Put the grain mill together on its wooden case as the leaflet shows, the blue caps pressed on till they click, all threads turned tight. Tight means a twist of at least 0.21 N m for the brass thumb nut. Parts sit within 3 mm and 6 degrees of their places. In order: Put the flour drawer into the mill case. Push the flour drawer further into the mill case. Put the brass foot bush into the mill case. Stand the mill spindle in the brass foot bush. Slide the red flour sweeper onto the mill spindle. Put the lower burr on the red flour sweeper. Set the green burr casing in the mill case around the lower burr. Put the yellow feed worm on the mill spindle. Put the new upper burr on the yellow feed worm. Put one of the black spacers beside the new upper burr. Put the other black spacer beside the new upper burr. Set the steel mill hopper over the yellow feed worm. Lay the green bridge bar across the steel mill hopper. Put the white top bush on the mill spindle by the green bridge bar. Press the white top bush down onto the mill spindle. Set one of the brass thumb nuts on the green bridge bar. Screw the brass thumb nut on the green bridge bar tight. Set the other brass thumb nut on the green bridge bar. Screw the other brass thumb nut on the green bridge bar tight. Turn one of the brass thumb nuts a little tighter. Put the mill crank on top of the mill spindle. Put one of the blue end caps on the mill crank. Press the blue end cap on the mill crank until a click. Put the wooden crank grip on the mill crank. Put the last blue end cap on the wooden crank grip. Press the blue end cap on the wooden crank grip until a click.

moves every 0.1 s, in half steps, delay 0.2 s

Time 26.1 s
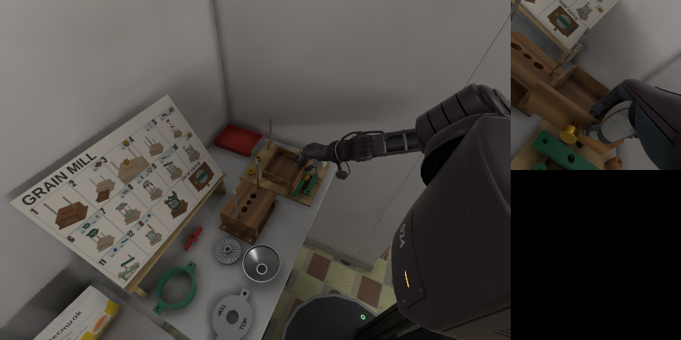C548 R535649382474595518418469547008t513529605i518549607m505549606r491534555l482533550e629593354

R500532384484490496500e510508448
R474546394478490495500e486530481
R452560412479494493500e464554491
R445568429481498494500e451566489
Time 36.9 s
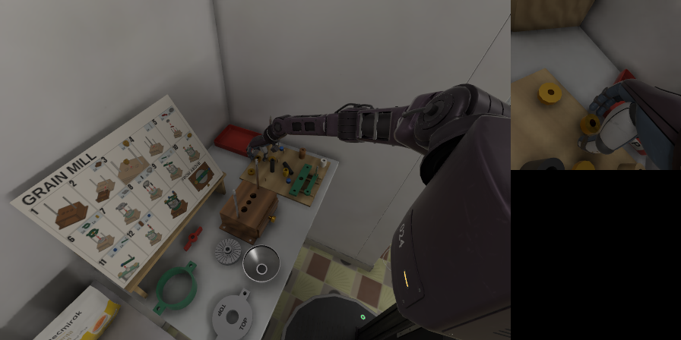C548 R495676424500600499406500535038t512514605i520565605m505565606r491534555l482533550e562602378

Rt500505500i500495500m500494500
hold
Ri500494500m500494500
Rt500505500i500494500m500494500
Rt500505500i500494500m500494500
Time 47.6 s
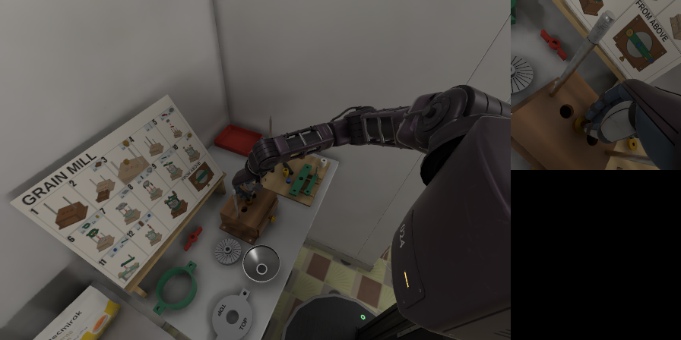C548 R488657364518598493408520534004t512531604i520548605m505548605r492534555l482532549e566604378

hold
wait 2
Rt500499500i500502501m500499500
Rt500490502i500512503m499494494
Rt500476502i498526502m499486480
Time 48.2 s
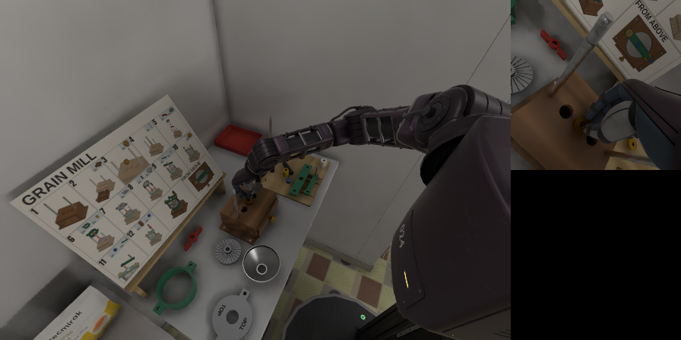C548 R488657364518598493408520534005t512531605i520548605m505548605r492534555l482533550e566603378

Rt500465500i495534499m499488466
Rt500468497i495529496m501496467
Ri495516496m501501480
Rm501501492
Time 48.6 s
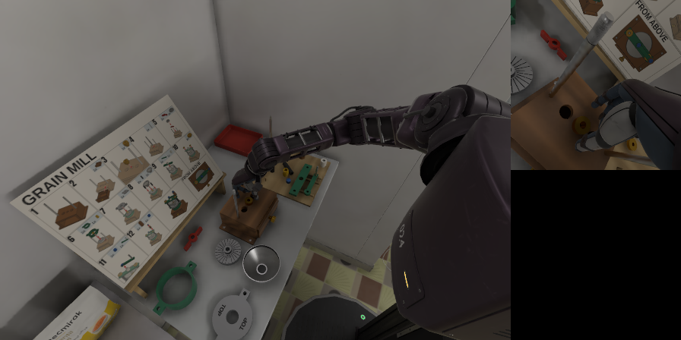C548 R487657364518598493408520534031t512510607i518573608m504535585r492534555l482533550e566603378

Rm500500496
hold
hold
hold
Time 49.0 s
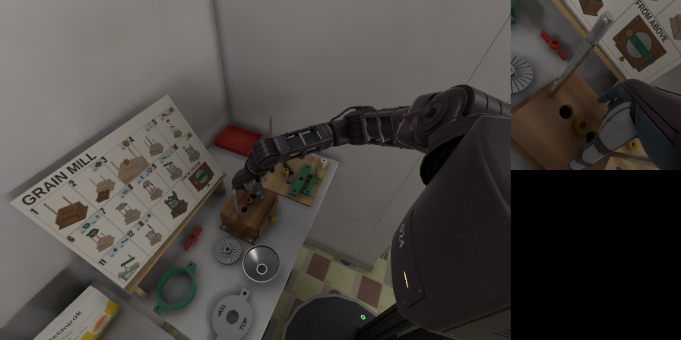C548 R487657364518598493408520534059t512490603i513587605m505536563r492534555l482533550e566603378

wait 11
R484472507498506504500t500509501i499495501
R471442520497512505500t500516501i499488501
R465408538492522511500t500515501i500488500e485454531
R472388551487532516500t500512500e497426546
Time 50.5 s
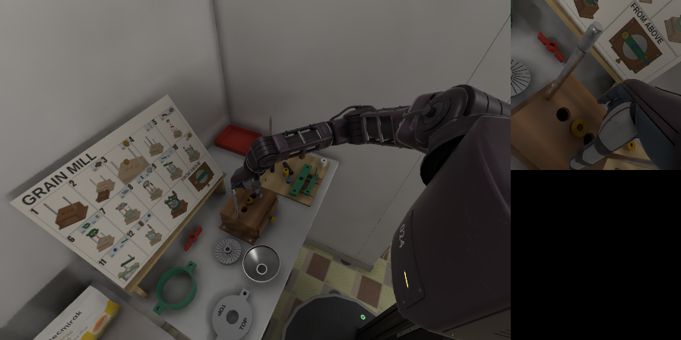C548 R487656364518598493408519535057t512491604i513585605m505536562r492534555l482533550e565603378

R493378567483542523500t500513500i500493499e527414551
R517386578481548526500t500513500i500488500e556418544
R542402589485552528500t500511500i500487500
R559424596490554526500t500502500i500496500
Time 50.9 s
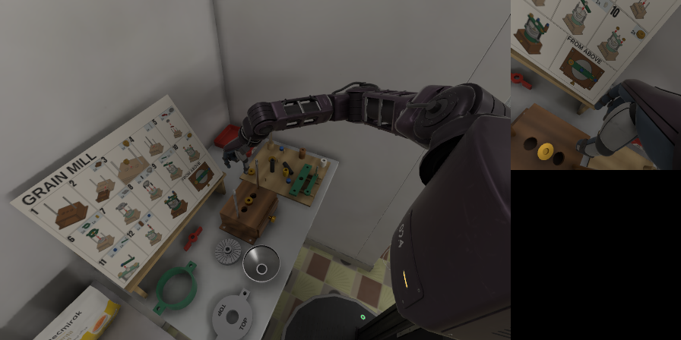C548 R481636374505598483415514552032t512509605i513572605m505536562r492534555l482533550e565591385

R569452602499556522500t502518496i502482496m500500498r500500499l500500499
R575474609506558519500t501503499i501494499m500501500r500499500l501500500
R573498608511558513500t502520494i503479494m500501499r500500499l500500499
R570516605513560509500t499493502i499506502m500500501r500500501l500500501
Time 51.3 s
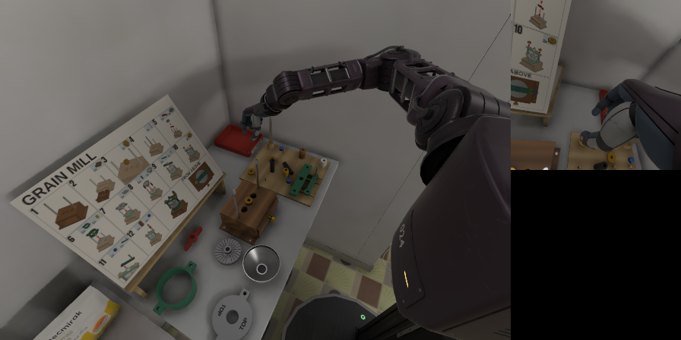C548 R492620396477595480442503581008t513525603i514555604m505536561r492534555l482533549e582573392

R568530601512562507500t499493502m500500501
R562538595511562504500
R553546586507562504500
R543550576502564505500t500498500
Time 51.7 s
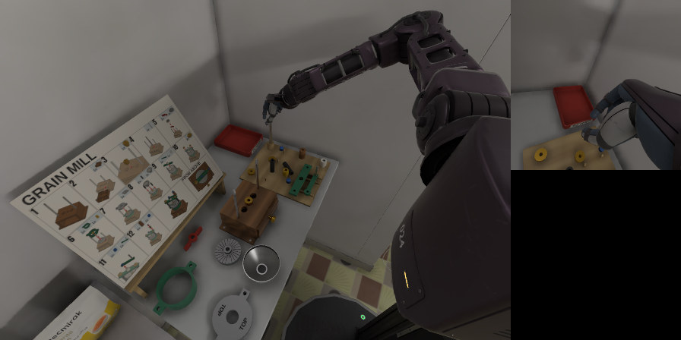C548 R506623417467594499478494597011t513523604i513556605m505537562r492534556l482533550e587555392

R533558568497564505500
R523568563494564506500
R507590554492556507500
R493604546492546507500e437622470
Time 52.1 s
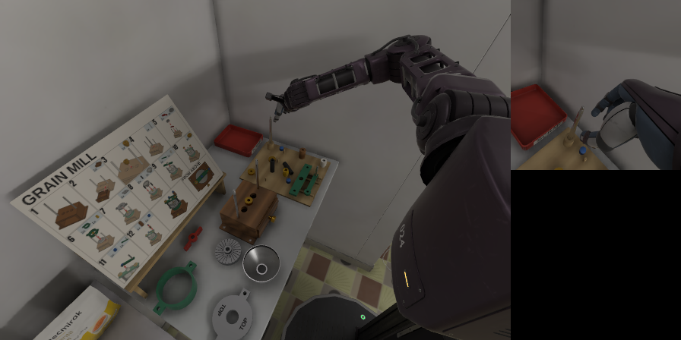C548 R514633434466593513520493598014t513520604i513558605m505537562r492534556l482533550e586567392

R484598530495530504500
R479572514
R483540502500504500500
hold
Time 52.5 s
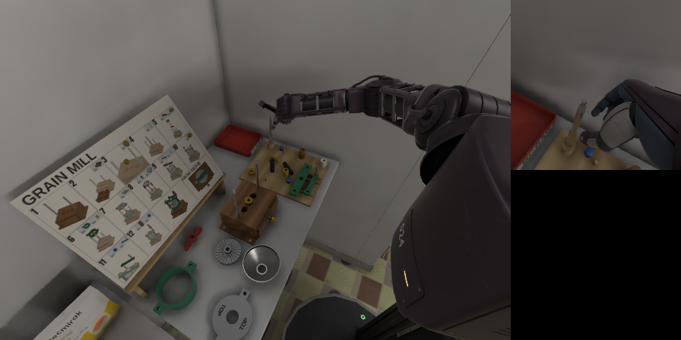C548 R513651443467593519546499589015t513520604i513558605m505537562r492534556l482533550e577588387

R497502496
hold
hold
hold
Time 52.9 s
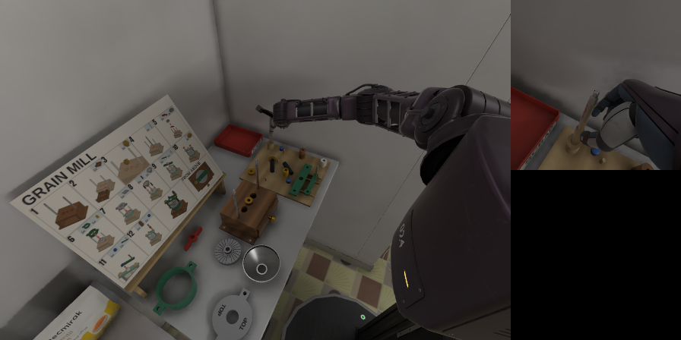C548 R512654443467593519547499588015t513520604i513558605m505537562r492534556l482533550e573593385

R492510498
R487522502501502498500
R486526501
R490522501
R496512500
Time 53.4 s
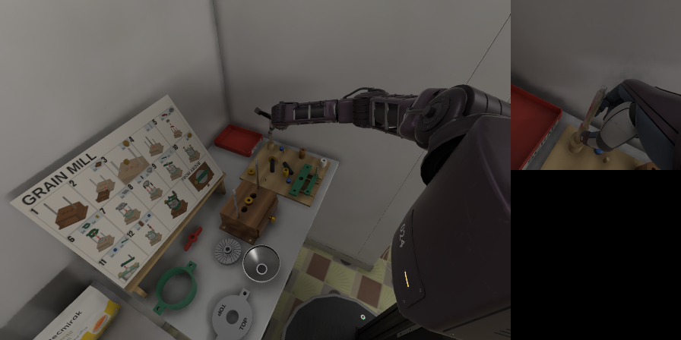C548 R510657443468593519547498588015t513520604i513558605m505537562r492534556l482533550e571595384

hold
hold
hold
hold
hold
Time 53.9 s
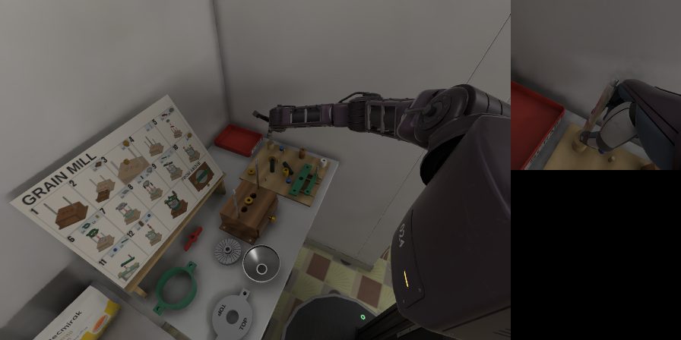C548 R509660444468593519547498588015t513520604i513558605m505537562r492534556l482533550e568597383

R500498500
hold
R501498498
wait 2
Rt500505500i500495500
hold
Rt500505500i500494500
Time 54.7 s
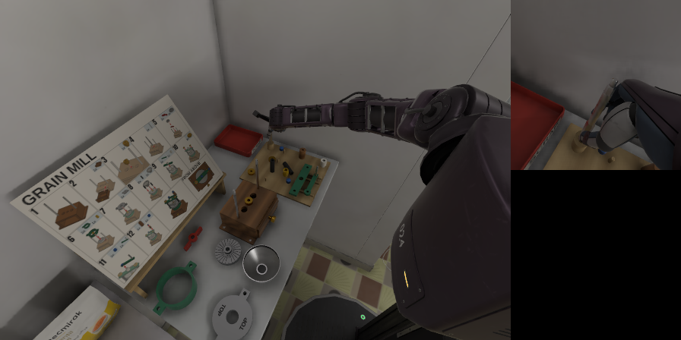C548 R509660444468593519547498588014t513520604i513558606m505537562r492534556l482533550e568597383

Rt500504500i500494500
Rt500504500i500494500
Rt500504500i501494500
Rt500504500i501494500
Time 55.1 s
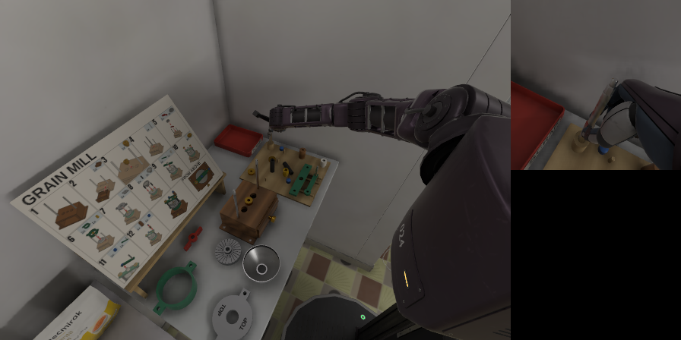C548 R509660444468593519547498588006t513526604i513552606m505537562r492534556l482533550e568597383

Rt500503499i501495498
Rt500508497i501491496m500500498r500500498l500500498
Rt501509497i501491496m500500497l501500498
R499494497t501511497i501490497r500500497
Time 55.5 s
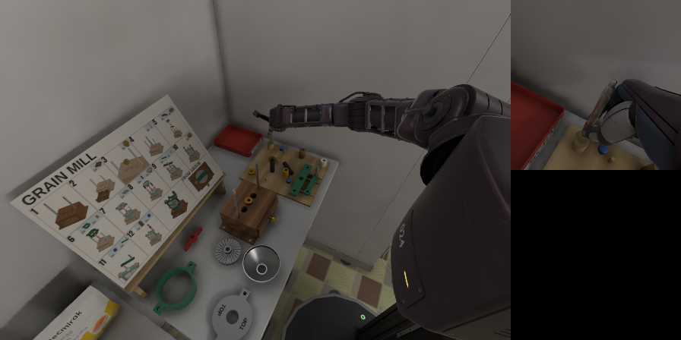C548 R509660444468593519547498588003t513527605i514548606m505537562r492534556l482533550e568597383

R499474497m500500497l501501498
R499452497r500500498l501500498
R498438492502496501500i502490496m500500497r500500498l500500498
R494434483502488501500
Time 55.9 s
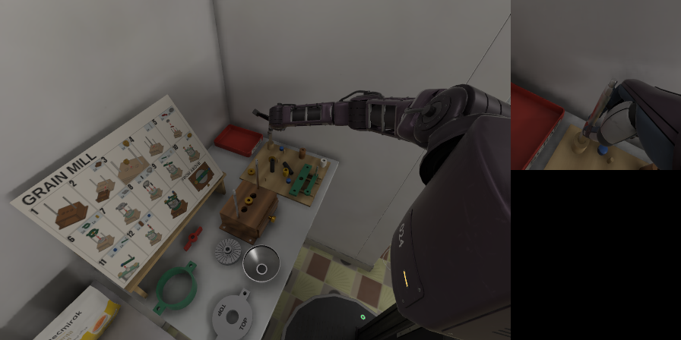C548 R509657444468593519547498588002t512528604i513548606m505537559r492534553l483533547e568596383

R483436461503470504500m500500497r500500498l500500498
R472436439506454506500e548442524
R463436422508444507500t502510497m500500498r500500498l500501498
R462438415506440506500
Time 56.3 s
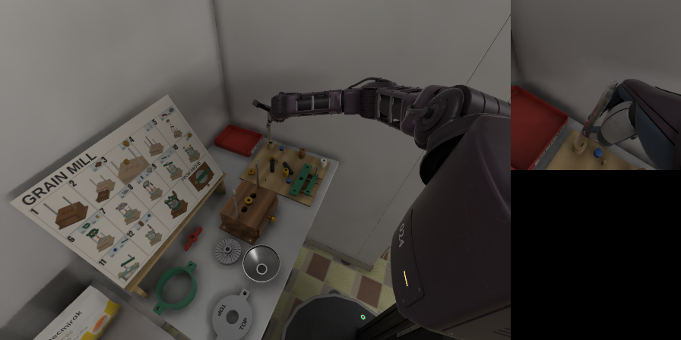C548 R507645439464592517536497593002t512528605i514548606m505537556r492534551l482533545e575590387

R460442412504438505500m500501498r500501498
R462444411504438505500
R462448411503436504500
R463452409502436501500
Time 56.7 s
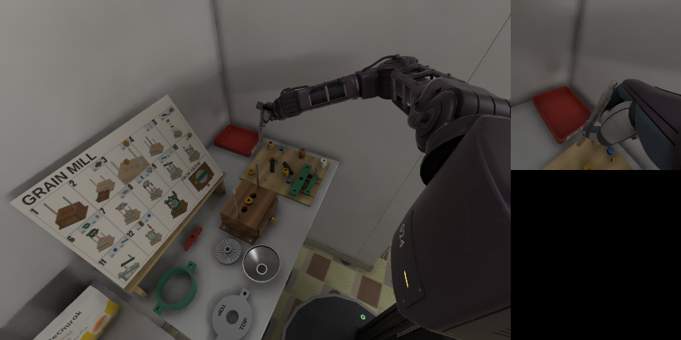C548 R499633423457590505497493600002t513528605i514548606m505538554r492534548l482534544e583577390

R463458405501436498500t502510497i501491497r499501499l500501499
R465462401497436496500
R470472401497438494500
R473482403496438491500
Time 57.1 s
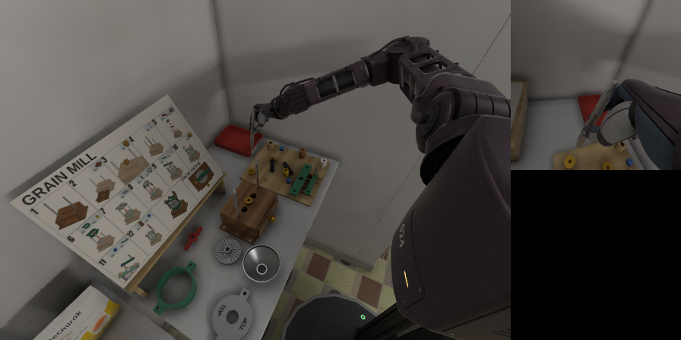C548 R493625407458590490461492592002t513528605i514548606m505538553r492535548l482534544e585567392

R480492404496436491500
R483502411496438491500
R488512418498438492500
R491522424499438493500
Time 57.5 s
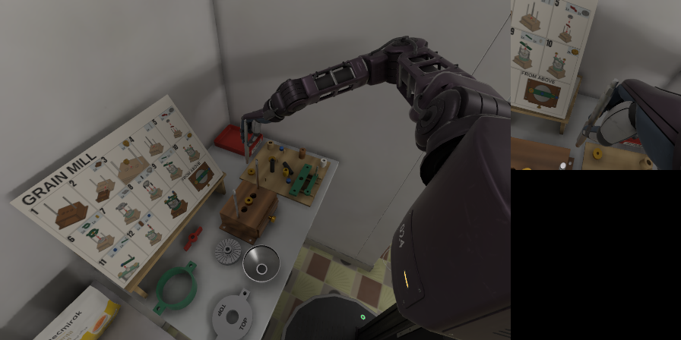C548 R489622387471592473426497567002t513528605i513548606m505538553r491535547l482535543e584567392

R495530434500436496500
R498536442500438500500
R500540450501440503500
R503544458501444503500
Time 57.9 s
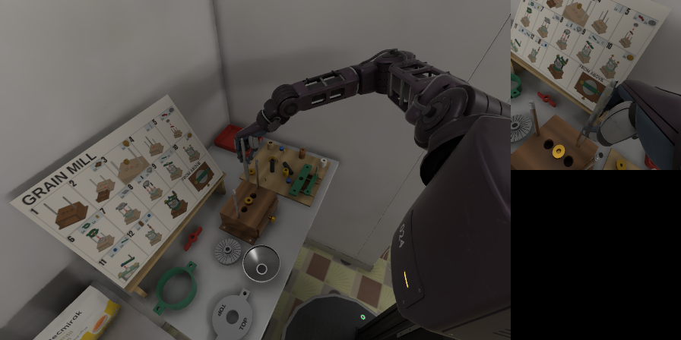C548 R488627371492593463403502526002t513528605i513548606m505538553r491535547l482535543e580574392

R503548470502458501500
R503548481502474501500
R500532491
hold
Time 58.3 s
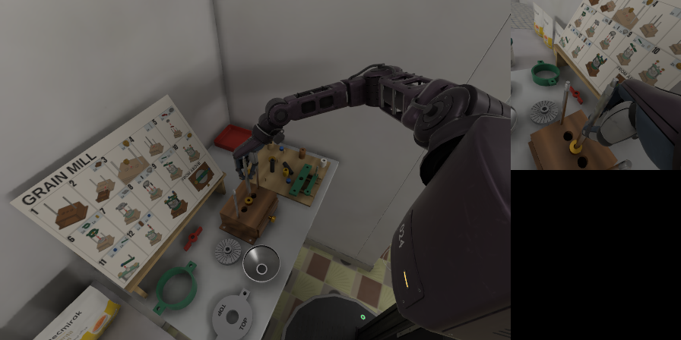C548 R488636364503593462400500493002t513528605i513548606m505538553r491535547l482535543e575582390

hold
R501498498
hold
R499500497501502503500
R497504496502502505500
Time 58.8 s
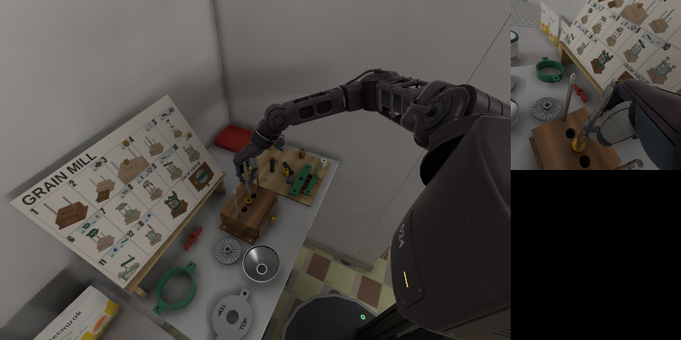C548 R488639364503593463400500491002t513528604i513548606m505538553r491535547l482535543e575585389

R497506496502502505500
R498504499503502504500
R498504499
R499506497
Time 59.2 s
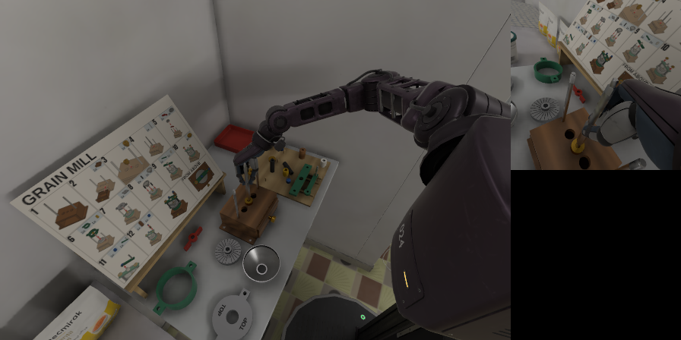C548 R488639363501593463400498492002t513528604i513548606m505538553r491535547l482535543e575585389

R500508496
R501508498
R501512498
R498500499
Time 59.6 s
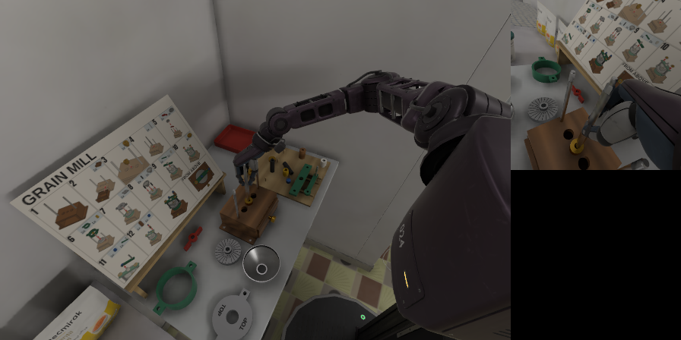C548 R488640363499593464400497493002t514528604i513548606m505538553r491535547l482535543e575585388

R499498497
hold
hold
hold
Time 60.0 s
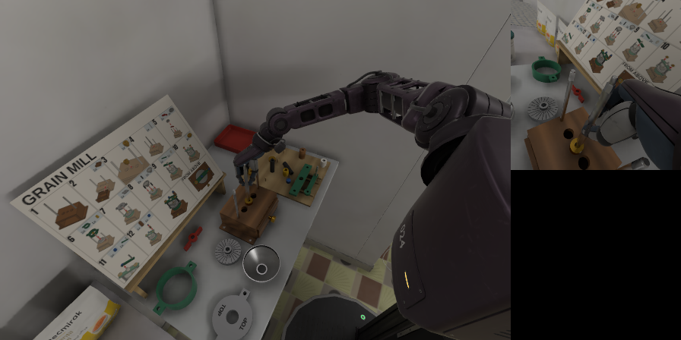C548 R488641364500593464400497492002t514528604i513548606m505538553r491535547l482535543e575585388

hold
hold
R501496498
R501494498
R501494498497500501500
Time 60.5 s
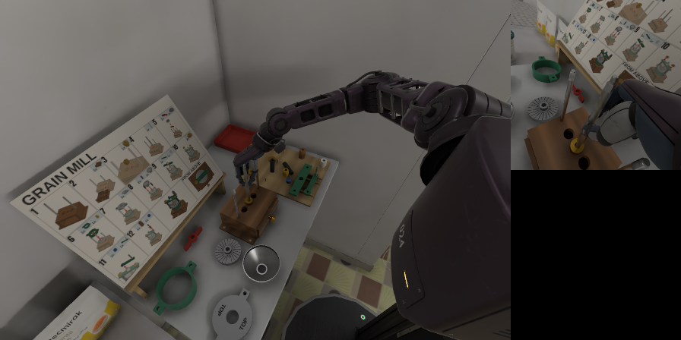C548 R488641364500593464400497492002t514528604i513548606m505538553r491535547l482535543e575585388

R501496498496498503500
R501500498496498503500
R501502498498498504500t500509497r500501499
R499504497
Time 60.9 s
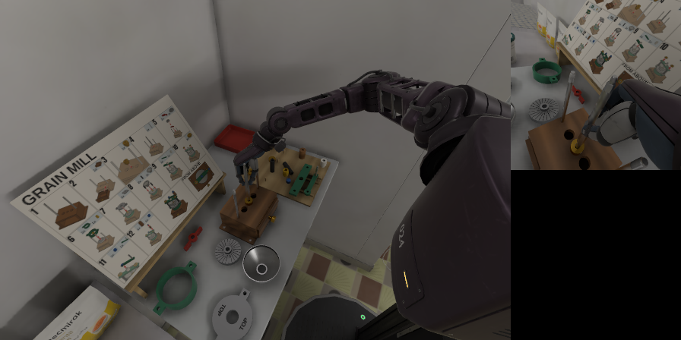C548 R488640364499593463400496492002t514528604i513548606m505538553r491535547l482535543e575585389

R499506497
R499508497
R501510498
R501514498501500498500
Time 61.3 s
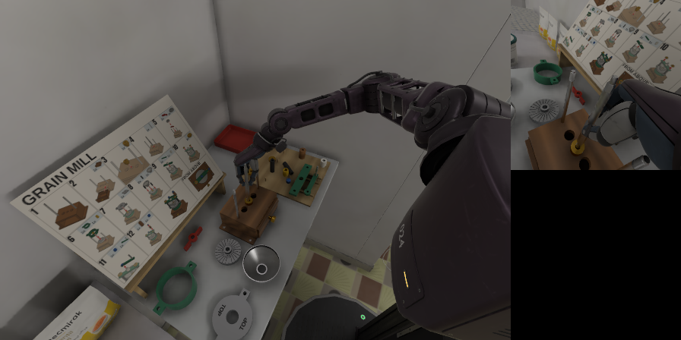C548 R488641364498592462401494491002t514528604i513548606m505538553r491536547l482535543e576586388

R498498499500500500500
R499496497
R499496497500500500500
hold
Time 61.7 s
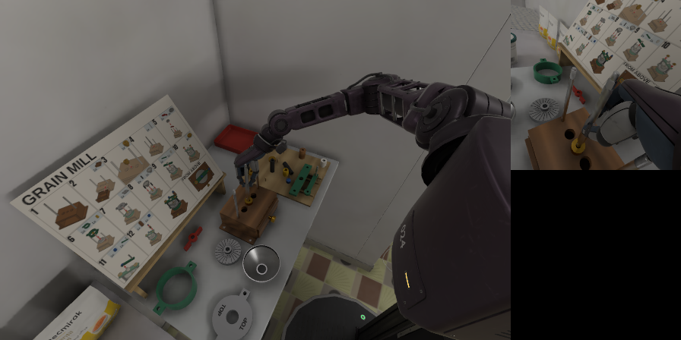C548 R488642364498592462401494491002t514528604i513548606m505538553r491536547l482535543e575586388

hold
hold
R501496498
R501496498501500498500t499509497i502489496
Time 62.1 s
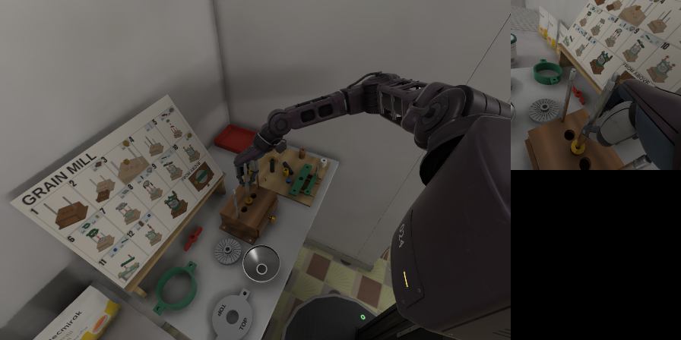C548 R488641364498592462401494491002t514528604i513548606m505538553r491536547l482535543e576586388

R501494498
R499496497501502498500
R499496497499506497500
R499500497
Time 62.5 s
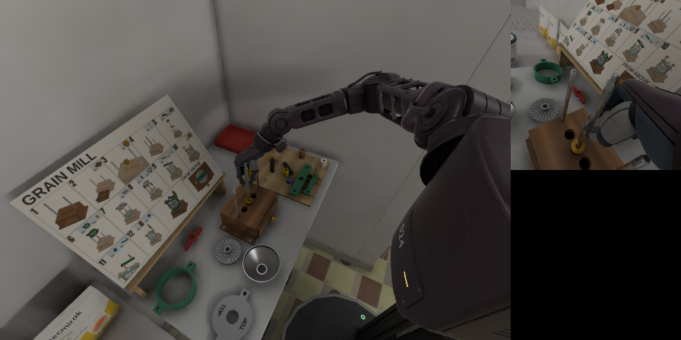C548 R488641364499592462401495491002t512528604i513548606m505538553r491536547l482535543e576586388

R501502498
R499506497
R499506497t502509498i501490497
R499508497
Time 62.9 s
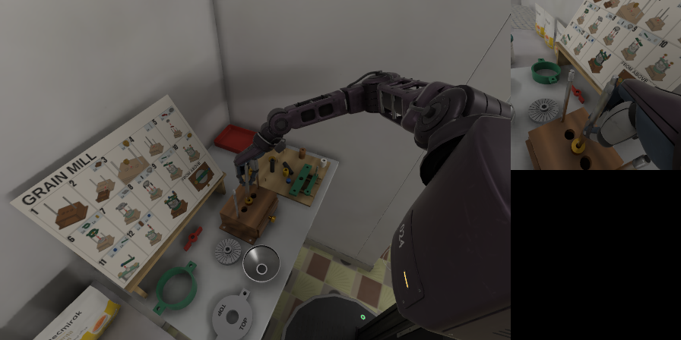C548 R488641364499592462400496494002t512528604i514548606m505538553r491536547l482535543e576586388

R501510498
R501514498
R501498498
hold
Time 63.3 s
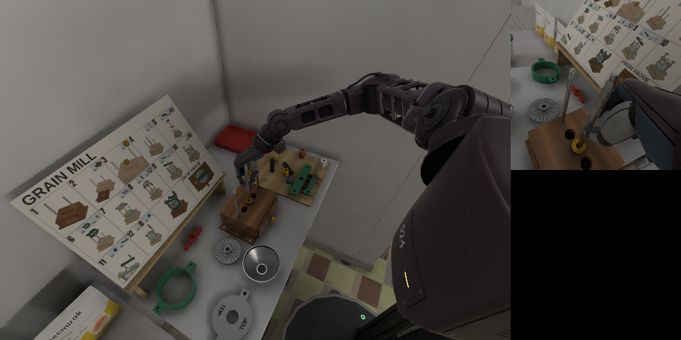C548 R488642363498592462400496494002t513528604i513547606m505538553r491536547l482535543e575586388

hold
Rt502511497
hold
hold
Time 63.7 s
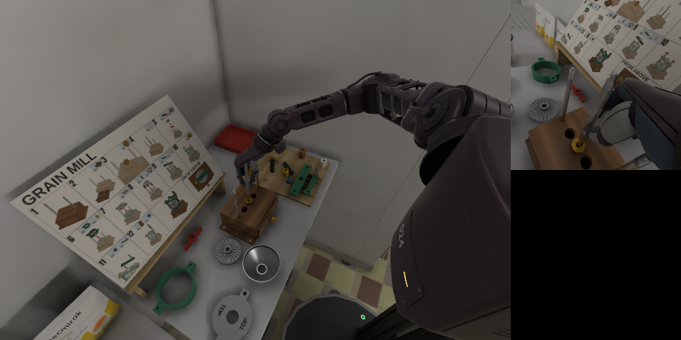C548 R488642364499592462400496494002t513527605i513547606m505538553r491536547l482535543e576586388

R499496497
R499494497
R499494497500504500500
R499496497496514498500
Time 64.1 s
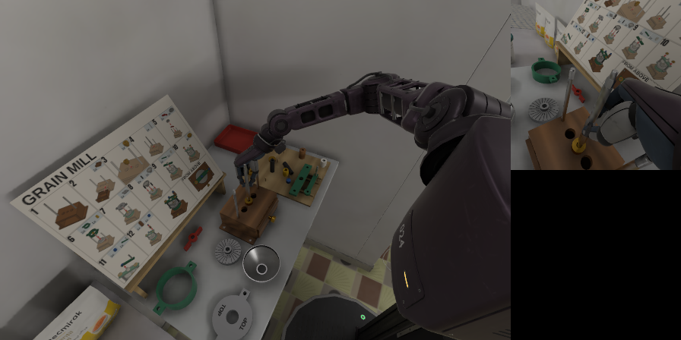C548 R488642363499592462400496494002t513528605i513548606m505538553r491536547l482535543e576586388

R499498497496518500500
R501500498496512500500
R501504498
R501506498
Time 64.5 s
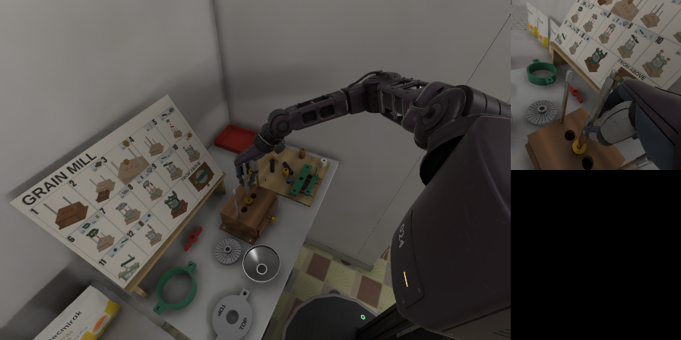C548 R488641363497592460400497500002t513528605i513548606m505538553r491536547l482535543e576585388

R499508497
R499508497
R499508497
R499510497
